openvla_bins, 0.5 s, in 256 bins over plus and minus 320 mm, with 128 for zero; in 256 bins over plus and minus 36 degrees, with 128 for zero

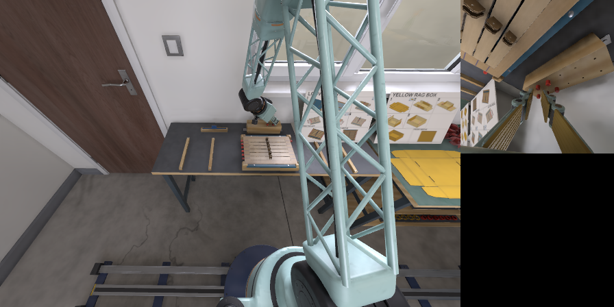R 272 -207 965, 55 11 83, -63 -59 50, 24. Base. Head 0 50. Camera 707, 0 -64 -77

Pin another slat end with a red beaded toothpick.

128 130 131 128 128 128 35 128 128 128 128 128
